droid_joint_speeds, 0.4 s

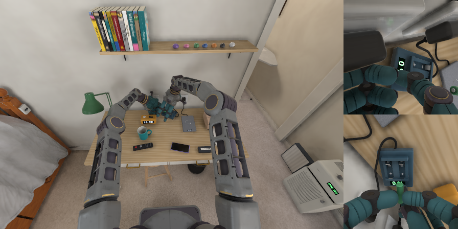R joints -1 65 15 54 -32 51 -126, 978 -28 130, 26 17 -95, -83 55 -13, 5, tips 0 -19 208, 37 134 228, 0 14 211, -37 134 228. L joints 12 81 25 33 -7 56 69, 1020 37 53, 24 -59 -77, -28 -80 53, 0, tips 0 0 232, 37 -18 173, 0 -18 174, -37 -18 173. Torso joints 33. Camera 60 -4 987, 69 -3 -72, -5 -100 0

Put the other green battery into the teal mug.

[-0.02, -0.38, 0.04, 0.84, 0.04, -0.57, 0.36, 1.00, 0.000, 0.002, 0.000, 0.000, -0.014, 0.007, 0.000, -0.006, -0.004, 0.000, -0.020, 0.010, 0.00, 0.01, 0.00, -0.01, 0.00, 0.01, 0.00, 1.00, 0.000, 0.000, 0.000, 0.000, 0.000, 0.000, 0.000, 0.000, 0.000, 0.000, 0.000, 0.000, 0.000]
